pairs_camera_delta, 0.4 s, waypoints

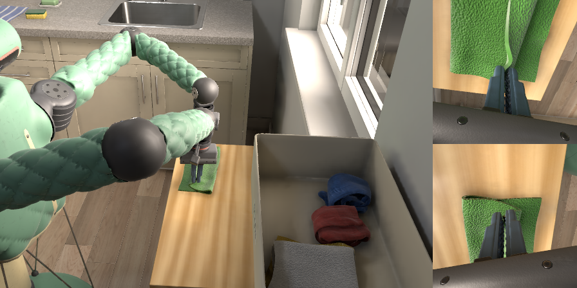R -64 108 1412, -9 82 56, -99 -1 -15, 5. L -56 -5 1586, -10 82 56, -99 -12 0, 4. Camera 933, 3 -83 -56

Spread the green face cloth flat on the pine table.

R: position x=+30 y=-33 z=-30 grip=+2 | L: position x=+16 y=-28 z=-25 rotation rx=+0.0 ry=+0.0 rz=+0.0 grip=+1
